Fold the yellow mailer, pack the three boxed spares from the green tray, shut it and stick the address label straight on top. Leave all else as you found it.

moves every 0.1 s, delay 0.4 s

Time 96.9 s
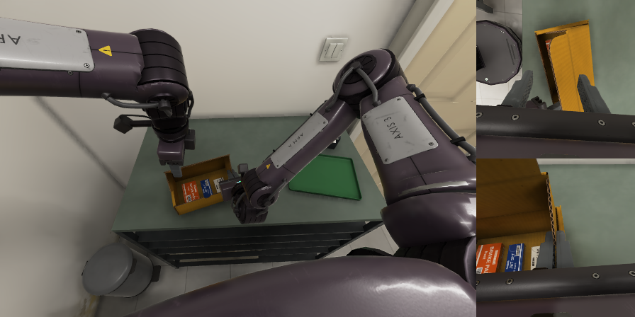C552 R494643346472547584595503530002e558548327 L462605327487599508492491599060e418509275 E484552

L503501505499494497500
hold
L500499498
hold
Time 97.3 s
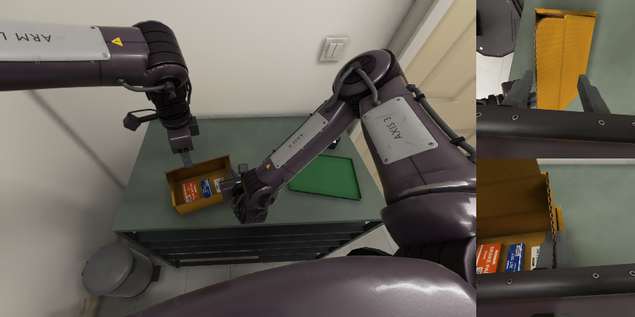C552 R494643346472547584595503530002e558549326 L465608336500600500466500594060e419516280 E484552

hold
hold
L499500499
hold
L499499499
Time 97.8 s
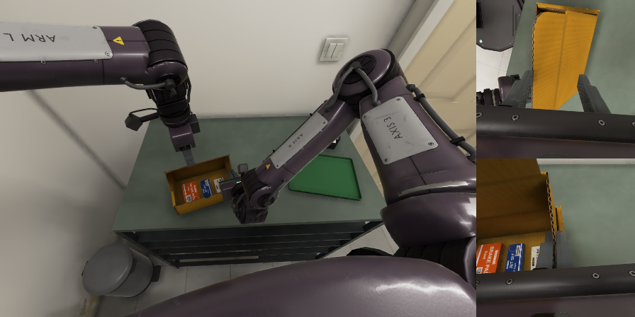C552 R494643346472547584595503530002e558548327 L466608336500600500465500594060e419516280 E484552

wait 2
L500497502500501500500
L499495506
L499501504
L500507500
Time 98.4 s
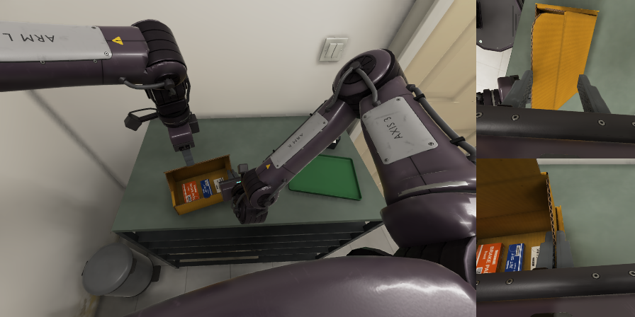C552 R494643346472547584595503530002e558548327 L465608336500600500465500594060e419516280 E484552

L502510495
L503510491
L503512489
L503515488
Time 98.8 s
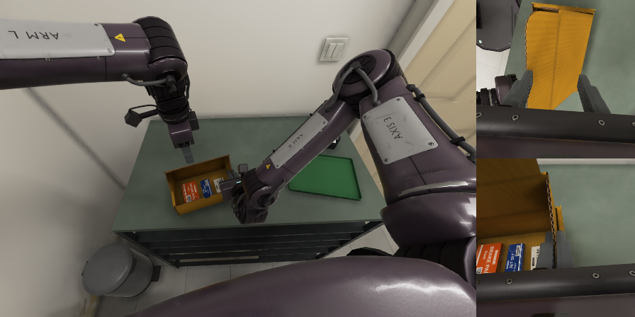C552 R494643346472547584595503530002e558548327 L465608338500600500466500594060e420516281 E484552

L503520489
L503524491500500500496
L500525497
L498523503
